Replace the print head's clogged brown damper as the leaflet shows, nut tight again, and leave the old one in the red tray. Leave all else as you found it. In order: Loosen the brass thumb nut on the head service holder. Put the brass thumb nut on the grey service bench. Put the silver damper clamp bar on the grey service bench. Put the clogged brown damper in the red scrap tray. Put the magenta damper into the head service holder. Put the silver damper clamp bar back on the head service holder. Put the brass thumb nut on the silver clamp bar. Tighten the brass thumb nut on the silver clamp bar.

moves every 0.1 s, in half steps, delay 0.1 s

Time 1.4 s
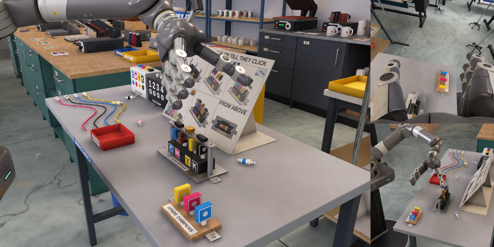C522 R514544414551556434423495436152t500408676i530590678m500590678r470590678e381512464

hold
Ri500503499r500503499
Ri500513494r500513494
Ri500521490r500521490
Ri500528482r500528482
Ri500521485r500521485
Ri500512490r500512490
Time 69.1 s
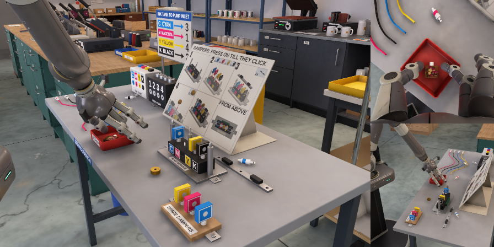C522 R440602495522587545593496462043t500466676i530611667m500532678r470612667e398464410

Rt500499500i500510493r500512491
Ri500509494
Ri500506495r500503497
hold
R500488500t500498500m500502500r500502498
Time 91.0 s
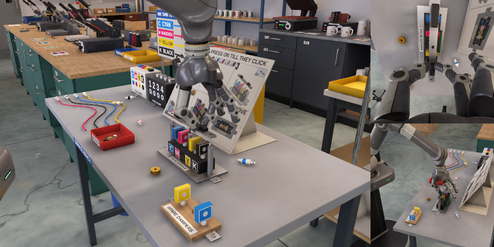C522 R508579447503600506585495553006t500485675i530595676m500514677r470596676e425471403

hold
hold
hold
R499504497500502500500
R499510497502504501500
R498512499
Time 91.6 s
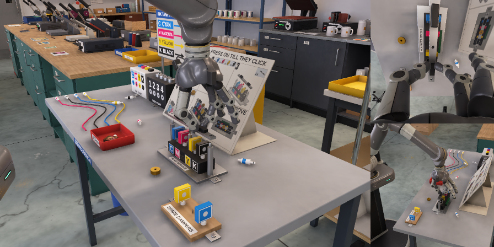C522 R508580447502600506586495551006t500485675i530595676m500514677r470596676e425471403

R500512500
hold
hold
hold
R499506497
R500514500
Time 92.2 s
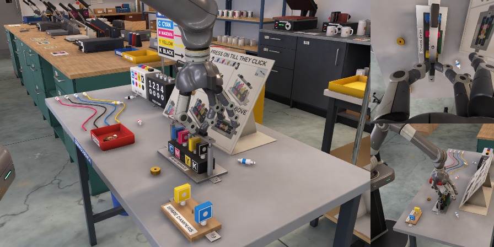C522 R508582447502600507586495551006t500485675i530595676m500514677r470596676e426471403

R500518500
R500514500
R500508500
hold
hold
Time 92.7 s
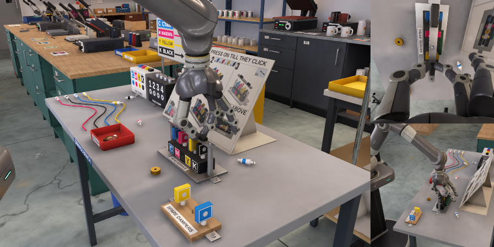C522 R508585447502600507586495551006t500485675i530595676m500514677r470596676e427472404

hold
Rt500519491m500469484
Rt500501500m500499500
Rt500498500m500501500
Rt500497500m500502500
Rt500497499m500502499
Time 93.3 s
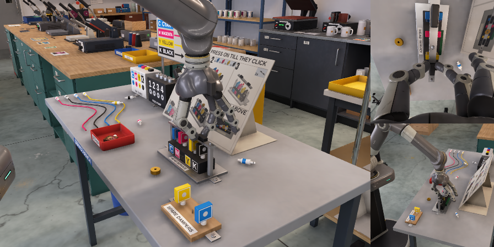C522 R508585447502600507586495551012t500482675i530595676m500517678r470596676e427472404

Rt500497499m500503499
Rt500497500
Ri500507497m500503500r500507497
Rt500498501i500516492r500517490
Rt500498501i500517491r500521487
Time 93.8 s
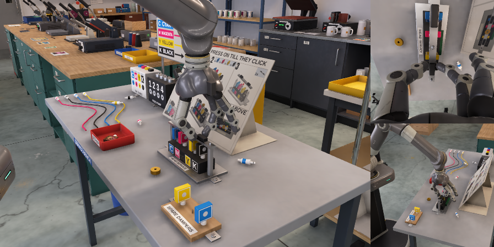C522 R508585447502600507586495551018t500479675i530601673m500520677r470603673e427472404

Rt500498501i500516490m500501501r500518487
Ri500515489r500513490
Ri500512490r500508493
R500490500t500492500i500509493m500507500
R498472499r500503497
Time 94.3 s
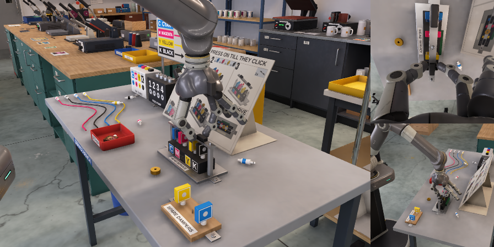C522 R508585447502600507586495551023t500476676i530622659m500522678r470623658e426472404

R495458497500492500500
R487458496498480499500
R478470496498464499500
R469484496498448499500
R463494493496438498500
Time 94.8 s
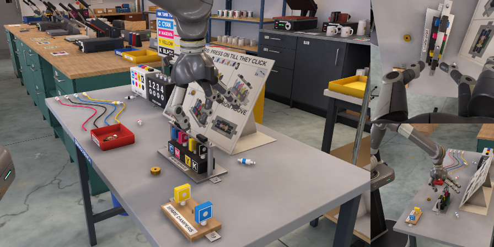C522 R503576446502600506569494572035t500470676i530625657m500528678r470624657e421468399

R461500494496436498500
R461500492496436500500
R461500492496438500500
R461500494497438501500
R461500494498436499500
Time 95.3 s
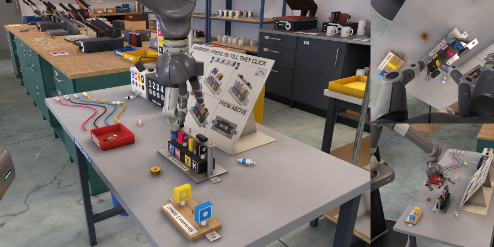C522 R492576444500600504515496599035t500470676i530624657m500528678r470624657e416465395

R463502493496436498500
R465504494496436498500
R467508495496436500500
R471510495497438501500
R473524496498448499500
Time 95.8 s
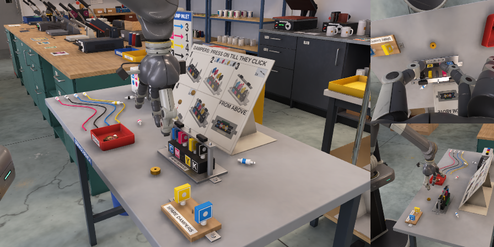C522 R483577442500600501454499589035t500470676i530624657m500528678r470624657e411462392

R471548495498466499500
R478568496498484499500
R489578499e527514522
R497572501e531516524
R500550500502500501500e523514516
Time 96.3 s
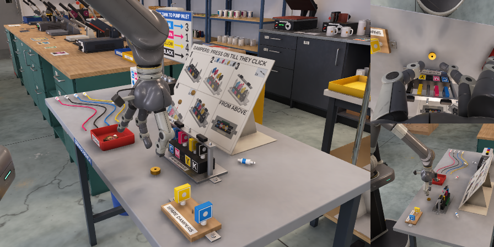C522 R479595442500600500440500580035t500470676i530624657m500528678r470624657e416465395

R499528497e514508507
hold
hold
hold
hold
hold
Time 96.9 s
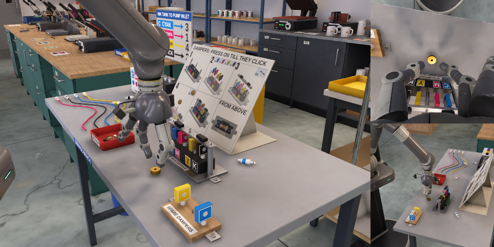C522 R478599441500600500440500580035t500470676i530624657m500528678r470624657e418466396

R502516501
R503532504
R502536501
R500530500
R498522499
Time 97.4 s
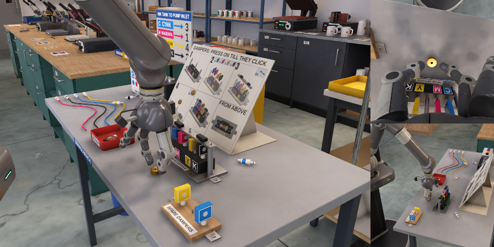C522 R479605442500600500440500580035t500470676i530624657m500528678r470624657e422468398

R500516500
R500508500
hold
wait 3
Rt500504500m500495500
hold
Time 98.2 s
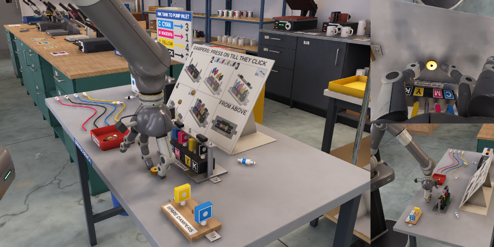C522 R479607442500600500440500580035t500470676i530624657m500528678r470624657e423469399

hold
Rt500504500m500495500
Rt500504500m500495500
Rt500504500m500495500
Rt500504500m500495500
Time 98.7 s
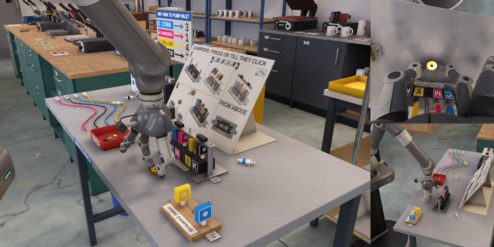C522 R479607442500600500440500580023t500475676i530624657m500521678r470624657e423469399

Rt500501500m500498499
Rt500504499i500499501m500493498r500498502
Rt500507497i500495504m500488495r500494505
Rt500509497i500491508m500485495r500493506
Rr500492506
R500498500t500510497i500492506m500486495r500492506
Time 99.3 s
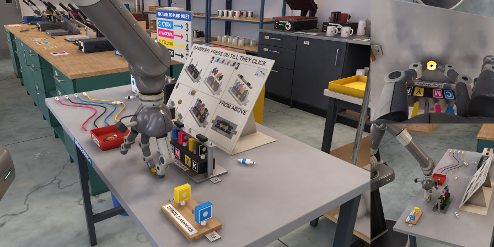C522 R479607442500600500440500580020t500475675i530617663m500519678r470618662e423469399

R500488500i500492506r500492506
R500472500500500500500i500492506r500492505
R500458500i500492505r500492505
R500440500i500496503r500492505
R500420500r500492505
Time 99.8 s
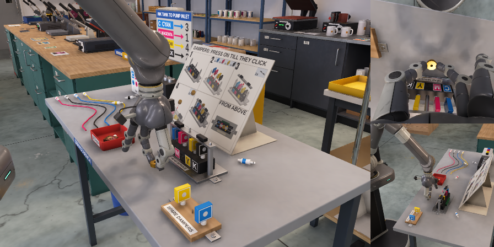C522 R479598442500600500440500580020t500476675i530606671m500519678r470606670e418466396

R502406501i500498501r500492505
R505404503i500501500r500491504
R515422510499488502500
R523452516499464502500
R532476520497446501500
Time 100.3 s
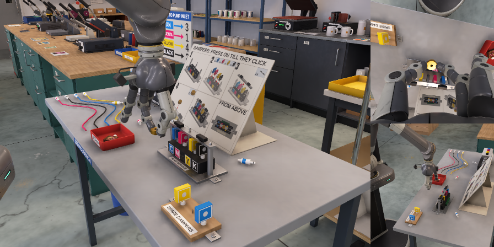C522 R482577444500600501430500572020t500476675i530606672m500519678r470595676e411462392

R540490524500438500500
R542496527500434500500
R542498527500434500500
R542500527500434500500
R544500528501434498500
